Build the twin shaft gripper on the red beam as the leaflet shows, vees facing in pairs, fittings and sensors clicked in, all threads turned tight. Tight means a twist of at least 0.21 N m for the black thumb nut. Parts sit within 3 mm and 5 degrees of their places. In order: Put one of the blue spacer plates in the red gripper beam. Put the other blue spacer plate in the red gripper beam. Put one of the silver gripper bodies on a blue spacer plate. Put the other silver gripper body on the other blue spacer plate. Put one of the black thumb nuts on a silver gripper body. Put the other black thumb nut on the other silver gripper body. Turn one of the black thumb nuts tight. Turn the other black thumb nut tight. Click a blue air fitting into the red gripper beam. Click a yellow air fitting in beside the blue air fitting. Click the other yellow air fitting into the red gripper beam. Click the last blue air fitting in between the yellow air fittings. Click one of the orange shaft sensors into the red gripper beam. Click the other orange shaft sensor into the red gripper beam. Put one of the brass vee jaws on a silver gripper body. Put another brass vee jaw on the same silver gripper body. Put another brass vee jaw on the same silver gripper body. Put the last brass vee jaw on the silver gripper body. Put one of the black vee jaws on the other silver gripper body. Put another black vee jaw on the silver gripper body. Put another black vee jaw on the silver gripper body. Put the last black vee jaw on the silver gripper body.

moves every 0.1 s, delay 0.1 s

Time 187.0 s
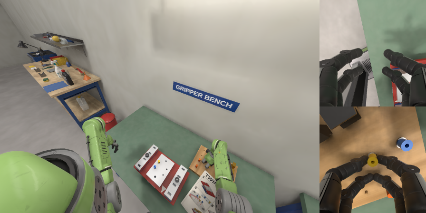C540 R586713333499600500410500457010t518488647i518513647m482506646r482495646e561632262 L416664333500600500576500565035t518526646i518475646m482474647r482526647e447624266

R499482499i500478489r500518490
R496473498m500483491
R489464496
R481459494
R471460493
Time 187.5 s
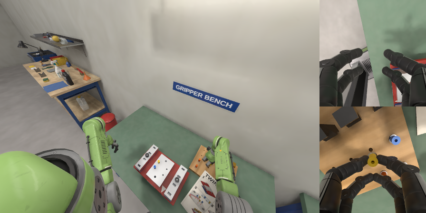C540 R583699332500600501410500457009t518488647i518513647m482506645r482495646e558630258 L416664333500600500576500565035t518526646i518475646m482474647r482526647e447624266

R462466491
R457473490
R454479490
R452483489
R451487489
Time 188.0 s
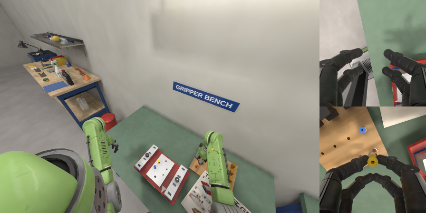C540 R562684328500600501410501457009t518488647i518513647m482506645r482495646e550629251 L416664333500600500576500565035t518526646i518475646m482474647r482526647e447624266

R450489488
R450491488
R450494488
R449495489
R449497488e488497497
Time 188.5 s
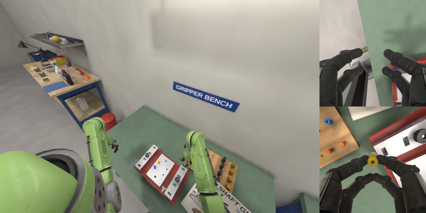C540 R532678322500600501410501457009t518488647i518513647m482506645r482495646e543629246 L416664333500600500576500565035t518526646i518475646m482474647r482526647e448624266

R450498488
R450501488
R451506488
R456514490
R463522491
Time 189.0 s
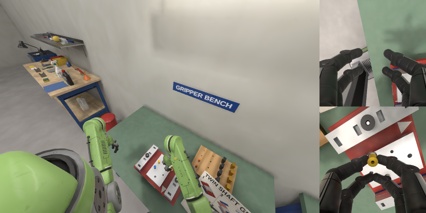C540 R505682317500600500410500457009t518488647i518513647m482506645r482495646e536631246 L416665333500600500576500565035t518526646i518475646m482474647r482526647e448625266

R478525494
R492523497
R500514498
hold
R501500499
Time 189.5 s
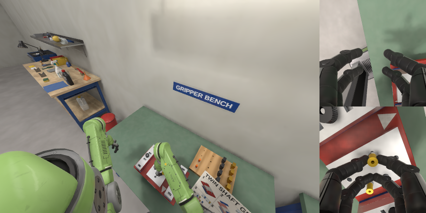C540 R499691315500600500410500457009t518488647i518513647m482506645r482495646e534634246 L416665333500600500576500565035t518526646i518475646m482474647r482526647e448625266

hold
hold
R501500499500499500500
R501501499
R501502499
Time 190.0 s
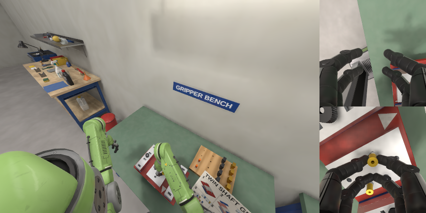C540 R499692315500600500410500456009t518488647i518513647m482506645r482495646e534634246 L416665333500600500576500565035t518526646i518475646m482474647r482526647e448625266

R501503499500500499500
R501504499
R500505499
R500505499
R501504499
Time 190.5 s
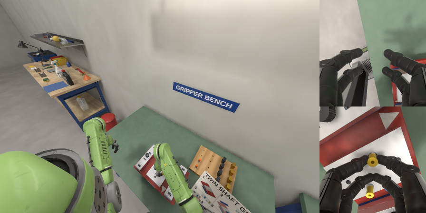C540 R499694315501600500410501456009t518488647i518513647m482506645r482495646e534635247 L416665333500600500576500565035t518526646i518475646m482474647r482526647e448625266

R501504499
R501504499
hold
hold
hold
